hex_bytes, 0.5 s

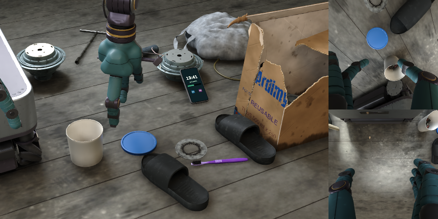R -426 658 849, 0 100 0, 89 0 46, 202, tips 0 -119 232, 37 116 235, 0 116 235, -37 116 235. L -119 907 1269, -5 100 -5, -13 -5 -99, 102, tips 0 67 232, 37 -159 211, 0 -64 235, -37 -161 210. Camera 1069, 1 58 81, 100 -2 0

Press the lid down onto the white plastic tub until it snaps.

8027FA7FC800800803000800800800800800800800800800800800800A0F698A5D85CA249D67DE800800800800800800800800800800800800
